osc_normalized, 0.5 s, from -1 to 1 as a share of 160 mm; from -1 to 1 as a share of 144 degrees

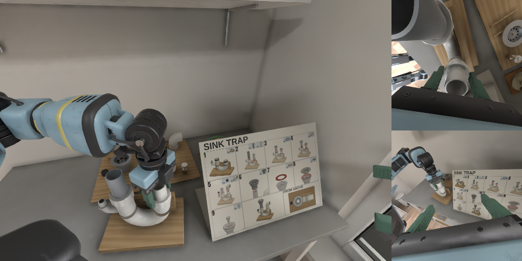R 442 -138 341, 23 89 -40, 96 -27 -4, 110. L 391 258 157, 0 0 -100, 100 -3 0, 59. Base. Camera 187 40 547, 75 38 -55, 45 -89 0

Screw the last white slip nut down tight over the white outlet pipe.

[0.000, 0.000, 0.000, 0.000, 0.000, 0.000, -1.00, 0.000, 0.000, 0.000, 0.000, 0.000, -0.163, 0.13, 0.000, 0.000, 0.000]
